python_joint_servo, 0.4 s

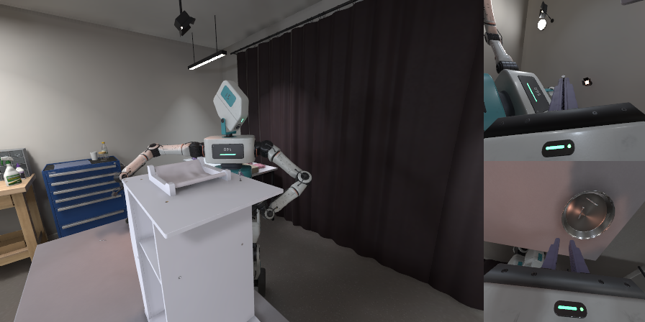R joints 76 96 -101 83 -75 86 23, 224 -573 124, -29 25 -92, -65 -76 -1, 24. L joints 42 48 -86 97 29 89 -8, 333 100 388, -9 -57 82, 79 45 41, 2. Torso joints 400. Base. Camera 1377 249 703, -97 -13 -22, -12 99 -3
right.servo_j([1.332, 1.672, -1.760, 1.445, -1.311, 1.507, 0.409])
right.gripper.move(0.024)
left.servo_j([0.737, 0.846, -1.505, 1.698, 0.510, 1.547, -0.134])
left.gripper.move(0.002)
torso.move(0.400)
base.move(0.000, 0.000, 0.000)

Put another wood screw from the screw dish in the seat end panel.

right.servo_j([1.256, 1.543, -1.815, 1.098, -1.196, 1.442, 0.257])
left.servo_j([0.736, 0.846, -1.505, 1.698, 0.509, 1.549, -0.135])
left.gripper.move(0.000)
base.move(0.000, 0.000, 0.001)
